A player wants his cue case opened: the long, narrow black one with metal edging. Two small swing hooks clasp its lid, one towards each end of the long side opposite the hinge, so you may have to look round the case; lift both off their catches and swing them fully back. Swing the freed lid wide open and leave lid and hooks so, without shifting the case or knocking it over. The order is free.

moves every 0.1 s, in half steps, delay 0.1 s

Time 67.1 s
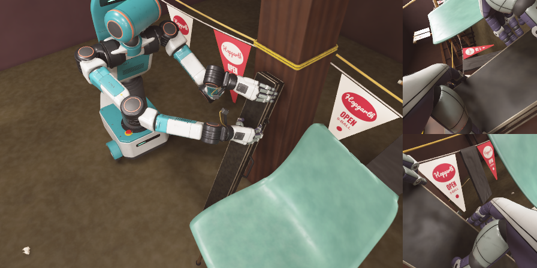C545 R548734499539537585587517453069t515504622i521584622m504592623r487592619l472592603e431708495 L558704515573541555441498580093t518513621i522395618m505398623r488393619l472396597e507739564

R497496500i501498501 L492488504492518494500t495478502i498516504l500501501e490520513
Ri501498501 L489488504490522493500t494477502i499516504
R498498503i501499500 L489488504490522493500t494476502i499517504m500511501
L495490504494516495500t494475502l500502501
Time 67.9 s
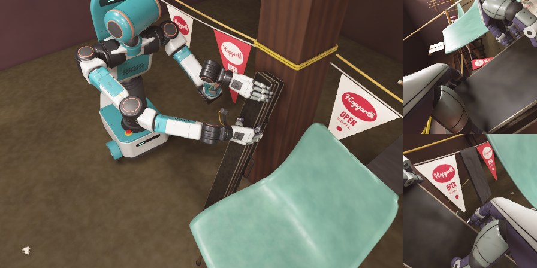C545 R548734498539537585587517453068t515504622i521582623m504592623r487592619l472592603e430708495 L556703514583540539455505589093t518512621i521396619m505398623r488395619l472398598e505744568

L503490502
Ri500499500 L505486504t492468501i500522505m500515501
Ri500498500 L505482504t492466501
L505480506t491465500i499523505m499516501r500507502
Ri500497500 L505478506
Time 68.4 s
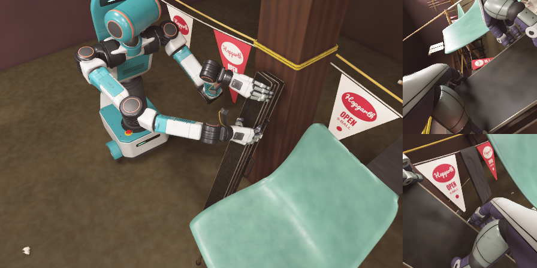C545 R548734498539536585587517453068t515504622i521582623m504592623r487592619l472592603e430708495 L556702514583541539456505589093t518512622i523396619m506399623r489395620l472397597e506744568

Ri500497501 L507476508
L507476508
Ri499499500 Lt489465500
Ri499500499 L505482506t488466500
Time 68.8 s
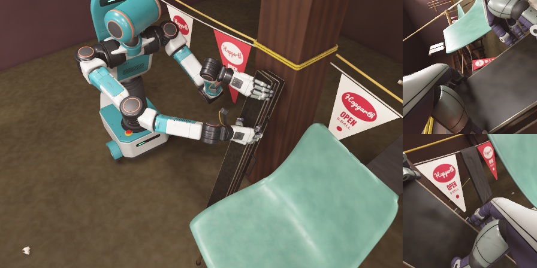C545 R548734498539537585587516453068t515504622i521582624m504592623r487592619l472592603e430708495 L556701514583541539456504590093t519512622i523396619m506399623r490395620l472397597e506743567

Ri499502499 L505484506
Ri500503499 Lt488467500i498522504
Ri500504499 Li498522504
Ri500506499 L505486506497502498500t488468500m499515501
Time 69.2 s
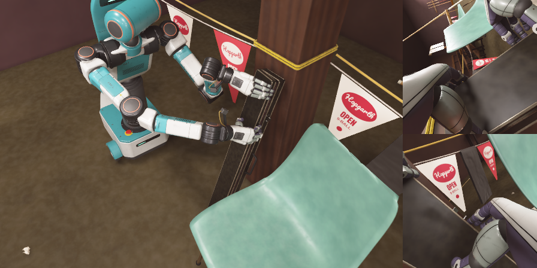C545 R548734499539537585587516453069t515504622i521585623m504592623r487592619l472592603e430708495 L556700514583540539456505590093t518512622i523396619m506398623r489395619l472397597e506742567

R499496494i500506499 L502488507495504496500t488468500
R498494486 L500488507495508496500
R496492482 L497490508494514495500t489465499i498524504m500517500r500509503
R492492481501500498500t500501500i500498500m500498500r500498500l500506498 L492492507494518495500
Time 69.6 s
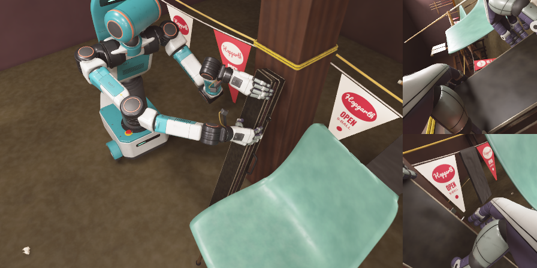C545 R548734497539537585587517453072t515504622i521591622m504592623r487592619l472592603e431708495 L556700514584540536458506591093t517512622i523396619m506398623r489395619l472397597e506743568

R486492485503498500500t500505500i500494501m500495500r500495500l500503499 L492492507491522496500
R482492487504496498500t500508500i500491500m500491500r500491500l500499501 L490494507491524496500
R482492491504494498500t500511500i500490500m500490500r500490500l501494503 L490496507491526496500
R482494494507494498500t500509500i500490500m500489500r500489500l501493503 L490500507492526497500
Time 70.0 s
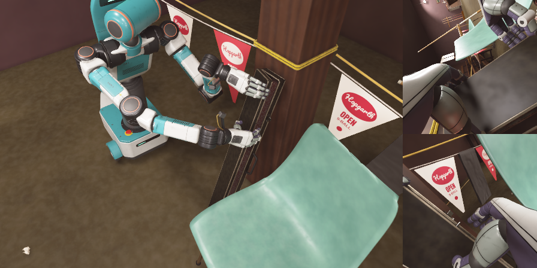C545 R545732493538535586588517455063t515508622i521585623m504587623r487587619l472595602e430708495 L554700514590539521472512595093t515511622i522396619m505398623r489393619l472397597e506747573

R484496498507494498500t500506500i500496500m500495500r500495500l500493503 L490500507492524497500t493467500m500519501r500512503
R486498499507494498500t500504500i500496500m500495500r500495500l500492502 L491502506494522498500
R490496500506496499500t499500500i500499500m500499500l500491502 L494504505497516498500
R496496502503498500500t500504499i500492499m500496499l500492502 L498504503498512499500t496467500i500525505r501510503
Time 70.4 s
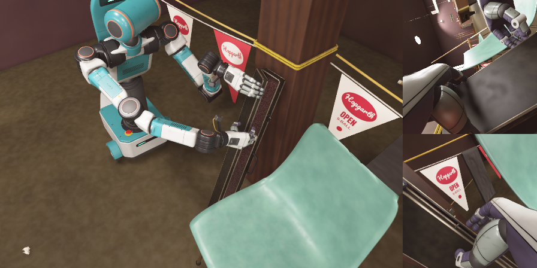C545 R541732492534529590590517460043t515518622i521576623m504577623r488577619l472584606e429709494 L551699514593536502490519598093t512511622i521396619m504397623r488394619l472397597e506752581

Rt500496500i500499500m500499500l500504499 L500504503
Rt500499500l500503499
Rt500501500i500501500l500499500 Lt498469500i499526505r501510503
Rt501517496i500492499m500495499l500494501
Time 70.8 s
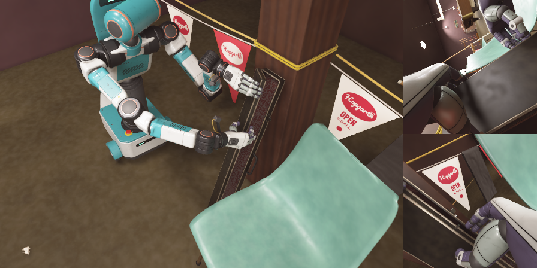C545 R541731492533528590590518461043t515517622i521574623m504575623r488576619l472583606e429710494 L550699514593536499494520598093t512511622i522395619m504397623r488393619l472397597e506753582

R500498500t500501500i500501500m500499500l500504499 Lt499470500i499525505
Rt500498500m500501500l501497501 L502506501
Rt499494502 L502508501t500471501r500511503
Rt500498501l500495501 L502512501
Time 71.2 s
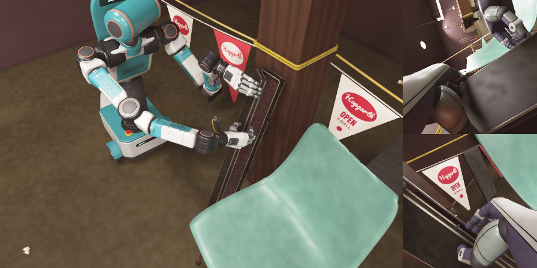C545 R540731492533528590590518461038t515521621i521574623m504574623r488576619l472580607e429710494 L550699514593536499494520598093t512511622i521395618m504397623r488393619l472397597e506753582

L502514501t502471501
L500516500
hold
Lt505471501m502520501r501510503
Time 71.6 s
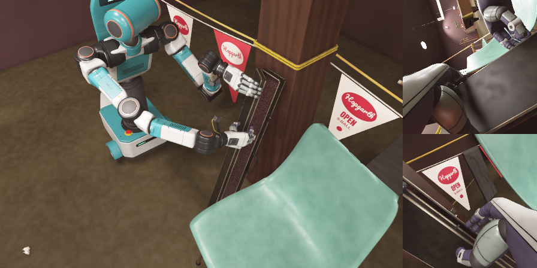C545 R540731492533528590590518461040t515520622i521575623m504575623r488576619l472577607e429710494 L550700514594535499494520598093t510511622i520395618m503397623r486393619l472397597e506753582

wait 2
Lt506471501i500526505
L498514499500502503500
Lt507471501
L497512498
hold
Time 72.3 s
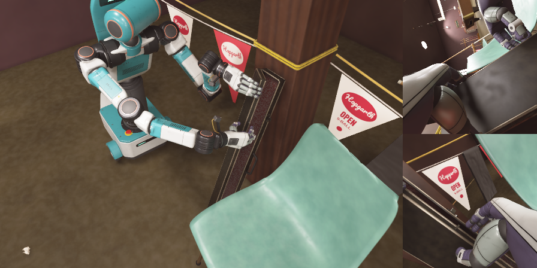C545 R540731492533528590590518461040t515520622i521575623m504575623r488576619l472577607e429710494 L550700514593536498494521598093t510511622i520395618m503397623r486393619l472397597e505753582

L495512496500502503500t509471501
hold
R500500500
L497512498500500503500
Lt510470500
hold
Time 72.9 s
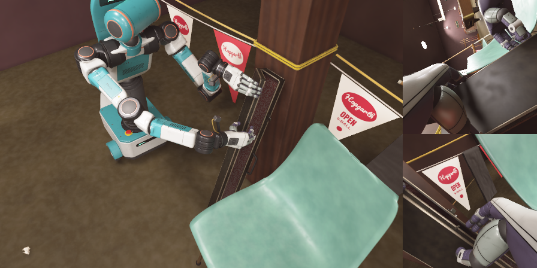C545 R540731492533528590590518461040t515520622i521575623m504575623r488576619l472577607e429710494 L550700515593536498494521598093t510511622i520395618m503397623r486393619l472397597e505753582

R502500504501498498500
R504502508502498497500 L498510496
R503502512 L500506497
R502502514501500498500 L498504499t510470500i499525504r500511503
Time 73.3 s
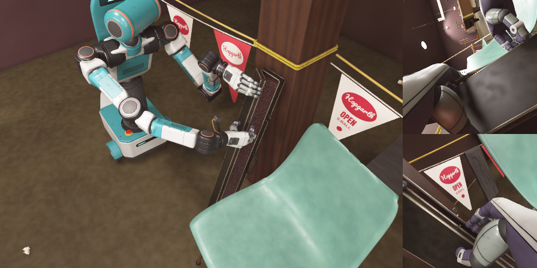C545 R541731494533527590591517462040t515520622i521575623m504575623r488576619l472577607e429710495 L550700515593536498494520598093t511511622i520395618m503397623r486393619l472397597e505753582

R502500517 L497502500500500500500
R504500515 L498502499498500499500
R502500511 L498500499t508467500i499525505m501521501r499514504
R500500507 Lt508466500i499526505
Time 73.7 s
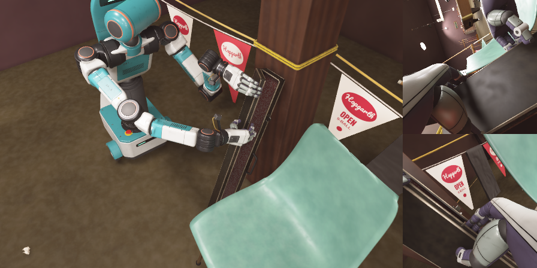C545 R541732497533527591591516462040t515520622i521575623m504575623r488576619l472577607e428712494 L550699515594535498495519598093t514511622i520396618m504397623r487394619l472397597e506752582

L497500500
Lt507466500r500512503
Lt506467500i499526504m500519501
hold
Lt503474502i499519504m500514501r500509502
Lt501492502i500506502m500505501r500503501
Lt500501500i500499500m501500500r500499500
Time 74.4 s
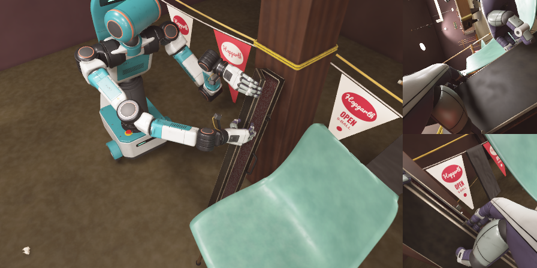C545 R541732498533527591591516462040t515520622i521575623m504575623r488576619l472577607e427712493 L550699515593536498495518598093t515512622i520396619m503398623r487395619l472397597e506752582

Li500499500m500499500r500501501l500499499
L500500500t501500500i500499500r500499500l500498499
Lt502499500m500499500l500498499
Lt502501498i500495497m500497498r500497498l500497498
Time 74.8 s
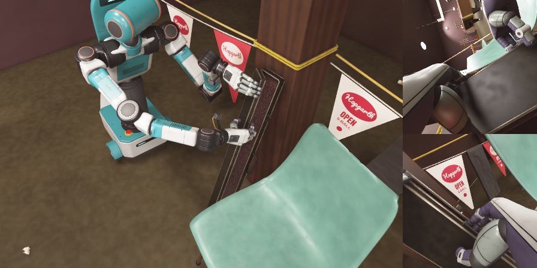C545 R541732498533527591591516462040t515520622i521575623m504575623r488576619l472577607e427712494 L550699515593536498494520598093t513515621i520394618m504396623r487393619l472396596e506753582

Lt502504496i500492494m500492495r500493495l500494495
Lt501508495i500491494m500489494r500490493l499491493
Lt498509496i501491493m500489493r501493495l499491493
Lt499506498i501496497r501494496
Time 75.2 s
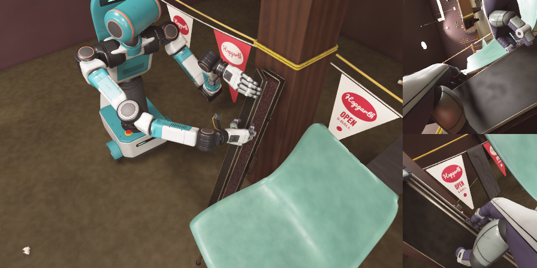C545 R541732498533527591591516462040t515520622i521575623m504575623r488576619l472577607e427712493 L550699515593536498494520598093t515521617i521385612m503386618r487384613l471388590e506753582

Ri501499500 Ll500498498
Lr500498499l501500500
Ll501501501
Ll500501501
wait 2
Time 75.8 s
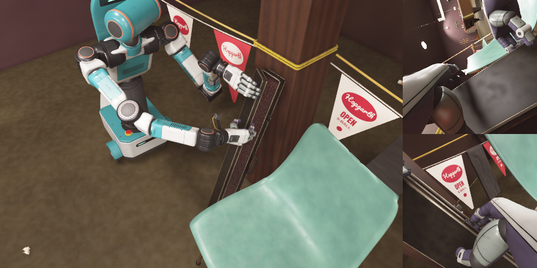C545 R541732498533527591591516462040t515520622i522575623m504575623r488576619l472577607e427712494 L550699515593536498494521598093t515525615i521382610m503381614r488380610l471385588e506753582

L492484504
Ri499499500 L485470506
L484456508498500499500
L488446509497500500500
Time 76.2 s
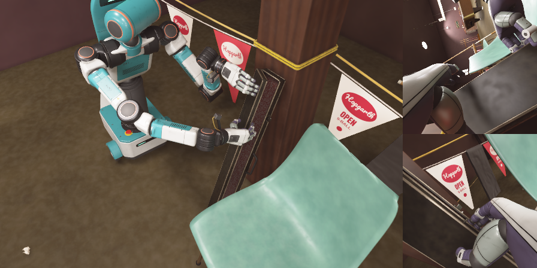C545 R541732498533527591591516462040t515520622i521575623m504575623r488576619l472577607e427712494 L548695515593536498494521598093t515525615i521382610m503381614r488380610l471385588e507751580

L492436511492498501500
L493428512486496499500
L495418514483496500500
Ri500498500 L497412518481496498500
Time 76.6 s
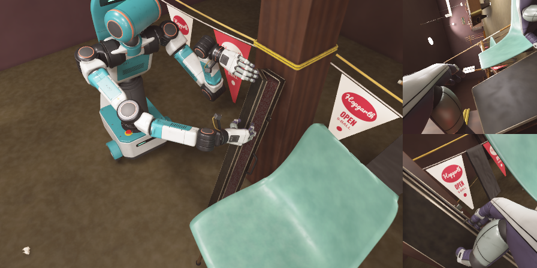C545 R541732498533526591591516462040t515520622i521575623m504575623r488576619l472577607e427712494 L546678518593535496492530595093t515525615i521382610m503381614r488380610l471385588e511741570

L499410522480494497500
L501410526478494499500
L501418528480494500500
Ri501499500 L500430527481496498500
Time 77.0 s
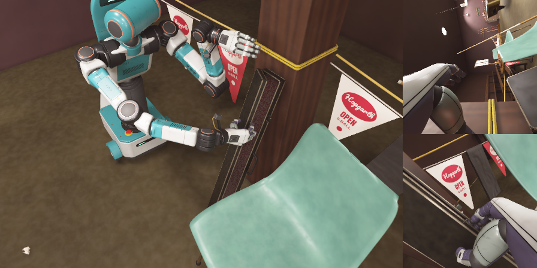C545 R541732498533526591591516462040t515520622i521575623m504575623r488576619l472577607e427712494 L546659523594534495489545589093t515525615i521382610m503381614r488380610l471385588e514728562

L500450523484496498500
L501466518488496499500
L500482510
hold
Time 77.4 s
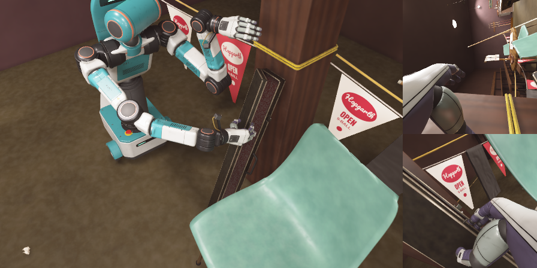C545 R541732498533526591591516462040t515520622i522575623m504575623r488576619l472577607e427712494 L546651527594533494487552584093t515525615i521382610m503381614r488380610l471385588e515723560

hold
R488496503500508493500i499500500
R474494505499514484500
R461494508498518479500
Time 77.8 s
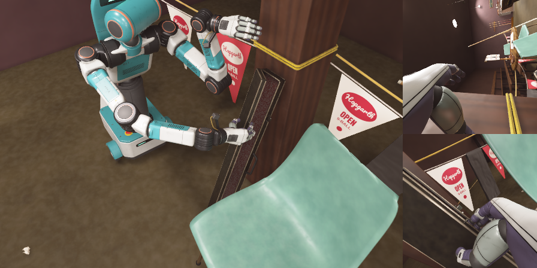C545 R540731498538525589590513458040t515520622i521575623m504575623r488576619l472577607e424714492 L546651527594532494487552584093t515525615i521382610m503381614r488380610l471385588e515723560

R459492514498520476500e416538469
R457492518498520476500 L499498502
R459494524497520478500
R463496530496520479500
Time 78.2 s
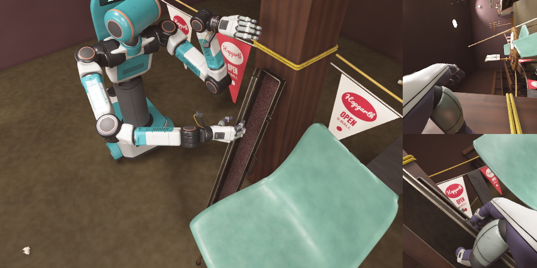C545 R530730501557518580582495443040t515520622i521575623m504575623r488576619l472577607e402724484 L546651527594532494487552584093t515525615i521382610m503381614r488380610l471385588e515723560

R468496533494520478500
R474496538493522480500
R480500543493522480500
R485498544493520482500
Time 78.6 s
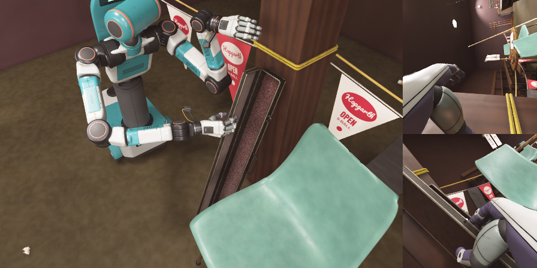C545 R525729509572512569569479431040t515520622i521575623m504575623r488576619l472577607e394728483 L546650527594532494487552584093t515525615i521382610m503381614r488380610l471385588e515723560

R486504545494520485500t500499500i500501500m500501500r500501500l500502500
R490502543491522486500t500498500i500502500m500502500r500502500
R494504545492522487500t500499500m500501500r500501500
R498504543491522488500t500496500i500504500m500504500r500504500l500503499
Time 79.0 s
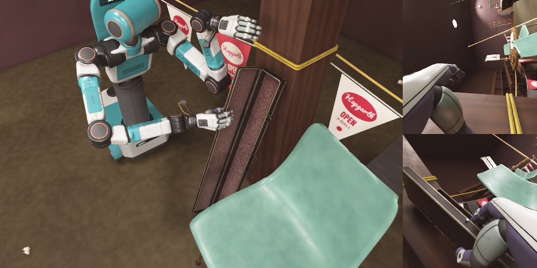C545 R523730517582508557556469423042t515519622i521576623m504576623r488577619l472579607e394729484 L546651527594532494487552584093t515525615i521382610m503381614r488380610l471385588e515723560

R502504541493520490500t500499500i500501500m500501500r500501500l500501500
R507506540493520492500t500496500i500504500m500504500r500504500l500504499
R508506539493520492500t500499500i500501500m500501500r500501500l500501500
R510504533493518492500t500495500i500504500m500504500r500504500l500504499
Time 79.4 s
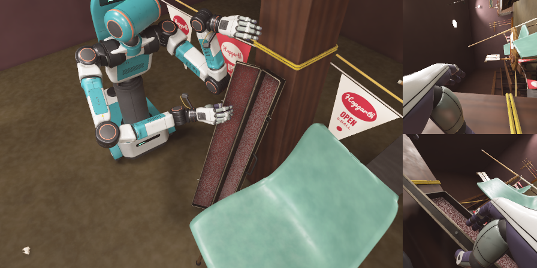C545 R524731525590505543541461417049t515515622i521579623m504579623r487580619l472581606e398735489 L546651527594532494487552584093t515525615i521382610m503381614r488380610l471385588e515723560

R512504527495514494500t500498500i500502500m500502500r500502500l500502500
R512504524497512498500t500495500i500505500m500505500r500505500l500504499
R510504517497512498500l500503499
R506502509
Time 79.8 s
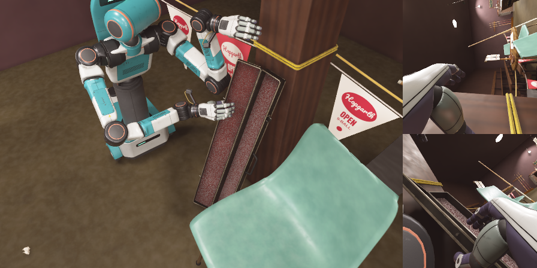C545 R527733531595502531529456415059t515510622i521584623m504584623r487584619l472585605e405742497 L546651527594532494487552584093t515525615i521382610m503381614r488380610l471385588e515723560

Rt501500500
Rt500501500
hold
R497498500t500498500i500502500m500502500r500502500l500502499
R483498502t500495500i500505499m500505500r500506500l500505498
R468498503t500494500i500505499m500506500
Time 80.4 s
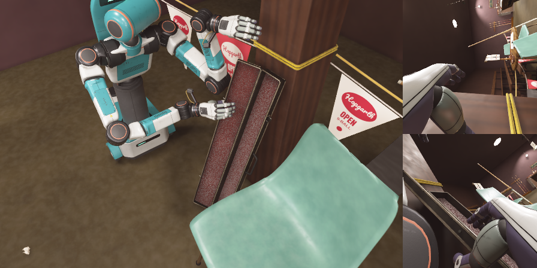C545 R527733531595502530528456415061t515510622i521586623m504585623r487586619l472587605e406742497 L546651527594532494487552584093t515525615i521382610m503381614r488380610l471385588e515723560

R458492496
R454484485
R456468469499498502500
R467450458496498502500l500499500e464456455
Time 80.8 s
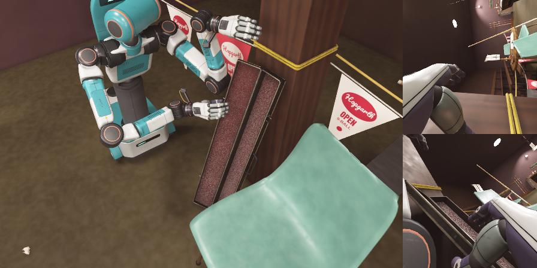C545 R518731530595502530528456415072t515504622i521591622m504591623r487591619l472591603e398742494 L546651527594532494487552584093t515525615i521382610m503381614r488380610l471385588e515723560

R496434452495496504500e488440453
R524422451495496504500l501499501e510434460
R540418453495496504500e524430468
R545418456495496504500e529428474
